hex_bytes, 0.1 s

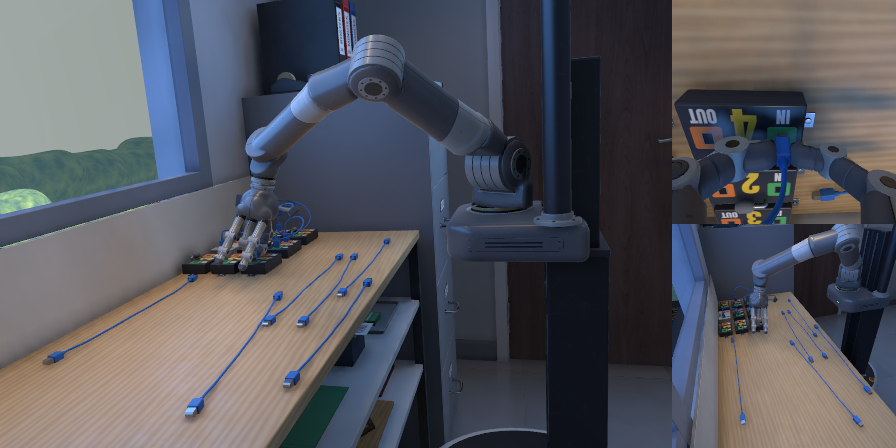R -239 336 1377, -23 97 0, -29 -7 -95, 7, tips 0 -17 158, 30 123 159, 0 13 159, -30 123 158. Base. Camera 378, -2 19 98, 100 9 0

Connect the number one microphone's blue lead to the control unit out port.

800800800800800800FFF8008008008007D781A8008008008007F280D800800800
